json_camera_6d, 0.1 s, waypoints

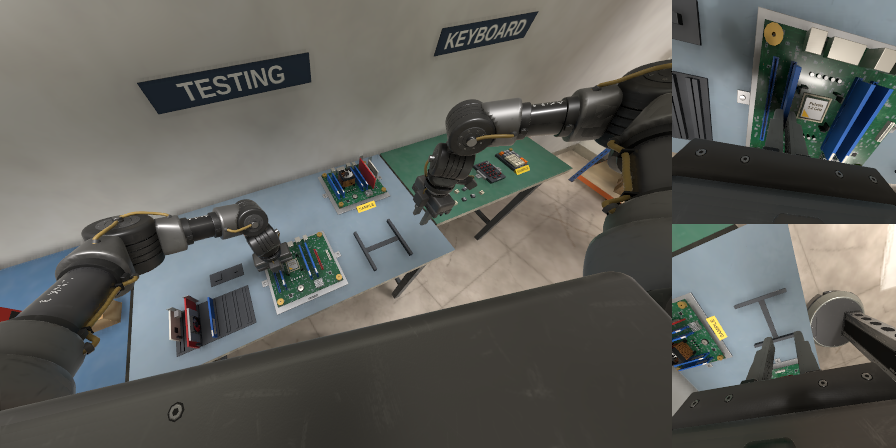R 252 -23 666, 0 55 84, 33 79 -52, 28. L -200 156 789, 0 54 84, 92 -33 21, 5. Base. Camera 813, 0 -55 -84
{"right": {"position": [0.252, -0.023, 0.666], "rotation": [0.945, -0.273, 0.181, 0.328, 0.791, -0.517], "gripper": 0.028}, "left": {"position": [-0.200, 0.156, 0.789], "rotation": [-0.392, -0.773, 0.499, 0.920, -0.332, 0.209], "gripper": 0.005}, "base": [0.000, 0.000, 0.000]}

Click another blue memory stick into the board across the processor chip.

{"right": {"position": [0.251, -0.023, 0.665], "rotation": [0.945, -0.273, 0.181, 0.328, 0.791, -0.517], "gripper": 0.028}, "left": {"position": [-0.200, 0.159, 0.793], "rotation": [-0.392, -0.773, 0.499, 0.920, -0.332, 0.209], "gripper": 0.000}, "base": [0.000, 0.000, 0.000]}
